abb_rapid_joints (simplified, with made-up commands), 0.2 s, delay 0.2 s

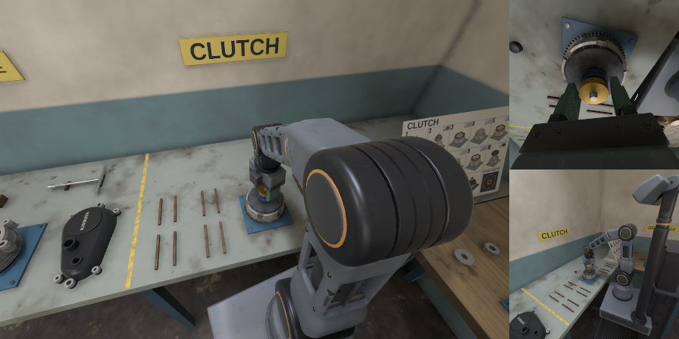R joints 10 -3 128 0 55 -113, 373 -56 112, 1 -1 -100, -97 -23 -1, 50. Torso joints 382. Base. Head -23 46. Camera 14 135 611, 64 -28 -72, -39 -92 0
MoveAbsJ [10.0,-3.4,127.7,-0.4,55.1,-113.0], v10, fine, tool0;
g_MoveTo 49.7;
Set_torso [381.6];
Set_base [0.0,0.0,0.0];
Set_head [-23.2,45.8];

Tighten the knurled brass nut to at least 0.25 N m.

MoveAbsJ [10.2,-3.4,127.8,-0.3,55.0,-119.5], v10, fine, tool0;
g_MoveTo 32.7;
Set_base [-0.1,0.0,0.0];
